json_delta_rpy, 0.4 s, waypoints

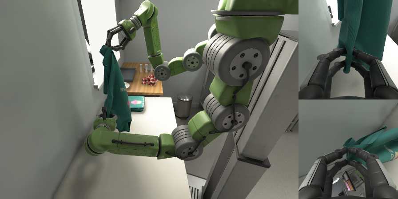R 574 -7 561, 54 64 -55, -36 -41 -84, 0, tips 19 -8 144, 18 7 144, -18 7 144, -18 -8 145. L 546 135 239, 45 -83 -34, -89 -44 -12, 0, tips 19 8 145, 18 -8 144, -18 -8 144, -18 8 144. Base. Camera 158 609 711, 28 -80 -53, -94 -33 1

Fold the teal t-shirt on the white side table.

{"right": {"position": {"x": 11.8, "y": -10.4, "z": -11.3}, "rotation": {"roll": -1.1, "pitch": 1.5, "yaw": -4.9}, "thumb": {"thumb_x": -0.6, "thumb_y": 22.9, "thumb_z": -14.9}, "index": {"index_x": 0.0, "index_y": -34.7, "index_z": -24.8}, "middle": {"middle_x": 0.0, "middle_y": -34.1, "middle_z": -23.7}, "ring": {"ring_x": 0.0, "ring_y": 35.7, "ring_z": -24.2}}, "left": {"position": {"x": 0.2, "y": 40.9, "z": 20.9}, "rotation": {"roll": 9.3, "pitch": -1.6, "yaw": 2.8}, "thumb": {"thumb_x": -0.3, "thumb_y": -24.6, "thumb_z": -15.0}, "index": {"index_x": 0.0, "index_y": 33.6, "index_z": -22.2}, "middle": {"middle_x": 0.0, "middle_y": 34.0, "middle_z": -23.0}, "ring": {"ring_x": 0.0, "ring_y": -33.9, "ring_z": -22.9}}, "base": {"forward": -0.2, "left": -0.3, "turn_left": 0.0}}
